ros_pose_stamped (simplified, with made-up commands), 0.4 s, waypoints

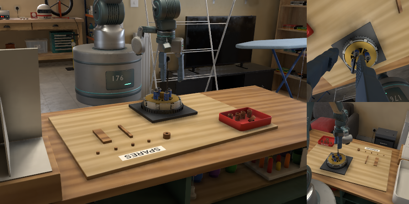R 526 22 158, -8 6 -99, -72 -70 1, 48. Base. Camera 1462 -563 431, -82 47 -32, 49 87 1
pose: {position: {x: 0.5257, y: 0.0223, z: 0.1581}, orientation: {x: -0.919, y: 0.390, z: 0.049, w: 0.014}}
gripper: {position: 0.0479}
base: {forward: 0.0000, left: 0.0000, turn_left: 0.000}

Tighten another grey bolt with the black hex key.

pose: {position: {x: 0.5211, y: 0.0161, z: 0.1610}, orientation: {x: -0.890, y: 0.455, z: 0.036, w: 0.009}}
base: {forward: 0.0000, left: 0.0001, turn_left: 0.000}
